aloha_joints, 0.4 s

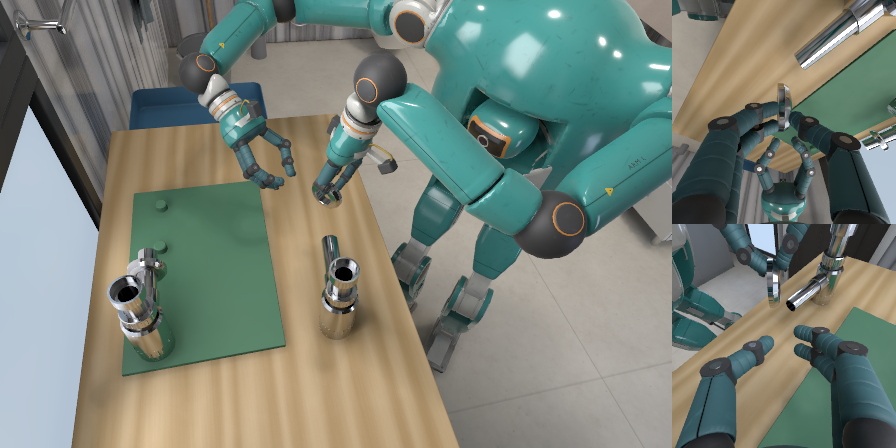R joints 8 80 6 103 -46 74 -174, 380 -322 909, 5 83 -56, 100 -5 2, 21, tips 0 -20 146, 12 19 146, -12 19 146. L joints 98 2 -51 85 -113 99 91, 373 -218 945, 4 -25 -97, 100 -4 5, 8, tips 0 13 145, 12 -12 146, -12 -12 147. Torso joints 434. Base. Camera 853 57 1508, -56 -30 -77, -55 83 7
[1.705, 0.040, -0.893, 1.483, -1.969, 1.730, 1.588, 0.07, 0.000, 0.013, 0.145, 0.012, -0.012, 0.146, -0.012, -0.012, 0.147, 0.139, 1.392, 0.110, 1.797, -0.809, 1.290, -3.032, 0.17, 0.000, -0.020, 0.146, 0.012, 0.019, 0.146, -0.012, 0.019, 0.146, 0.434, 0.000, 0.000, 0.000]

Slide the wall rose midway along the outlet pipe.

[1.787, -0.081, -1.091, 1.254, -1.967, 1.750, 2.134, 0.00, 0.000, 0.001, 0.140, 0.012, -0.004, 0.144, -0.012, -0.002, 0.143, 0.134, 1.376, 0.121, 1.791, -0.818, 1.308, -3.029, 0.17, 0.000, -0.020, 0.146, 0.012, 0.019, 0.146, -0.012, 0.019, 0.146, 0.433, 0.000, 0.000, 0.000]
